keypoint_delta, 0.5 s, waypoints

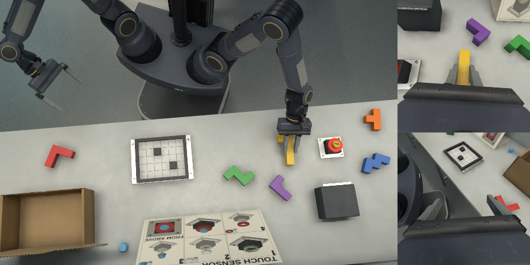R -447 1141 416, 61 68 -42, -49 -10 -86, 110. L 337 1271 250, 0 69 -72, -100 0 1, 26. Base. Camera 1309, 0 97 24, 100 0 0

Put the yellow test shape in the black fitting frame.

R499500500501500500501500500 L501455500523500500473500500 B500500500
